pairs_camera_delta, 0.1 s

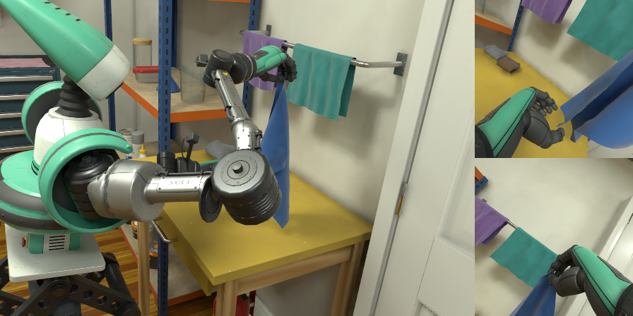R 110 -200 1053, 54 42 73, 52 -85 10, 0, tips 16 45 122, 21 56 125, 4 54 124, -12 51 122, -27 53 109. L 11 71 1194, 86 51 -1, -23 36 -90, 38, tips 15 -21 124, 21 -73 125, 4 -74 125, -13 -75 122, -28 -77 109. Base. Camera 1515, 7 -92 -38

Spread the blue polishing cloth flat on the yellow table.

R: position x=+0 y=+0 z=+0 thumb thumb_x=+1 thumb_y=+8 thumb_z=-3 index index_x=-1 index_y=-8 index_z=-3 middle middle_x=+0 middle_y=-1 middle_z=-1 ring ring_x=+0 ring_y=+0 ring_z=+0 little little_x=+0 little_y=+1 little_z=+0 | L: position x=+13 y=+6 z=-1 rotation rx=+0.0 ry=-1.0 rz=-1.4 grip=+2 thumb thumb_x=+0 thumb_y=+2 thumb_z=+0 index index_x=+0 index_y=-1 index_z=+0 middle middle_x=+0 middle_y=+0 middle_z=+0 ring ring_x=+0 ring_y=+0 ring_z=+0 little little_x=+0 little_y=+0 little_z=+0 | base forward=+0 left=+0 turn_left=+0.0
